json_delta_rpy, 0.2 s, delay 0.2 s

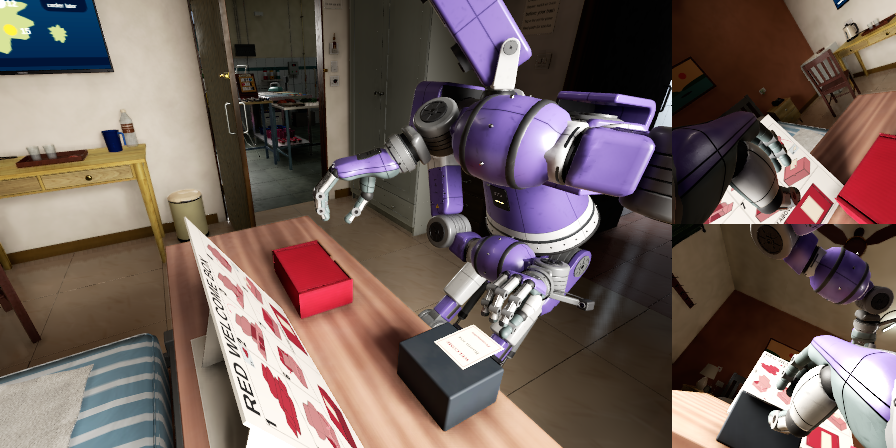R 319 274 844, 86 26 -44, 46 1 89, 26, tips 15 26 124, 21 68 125, 4 68 125, -13 68 122. L 529 58 1014, 30 -14 -94, -86 40 -33, 28, tips 15 -25 124, 21 -68 125, 4 -68 125, -12 -69 122. Base. Camera 762 561 1254, -37 -82 -43, -91 42 -2

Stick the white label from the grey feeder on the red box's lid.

{"right": {"position": {"x": 11.2, "y": 1.0, "z": -1.1}, "grip": 0.28}}
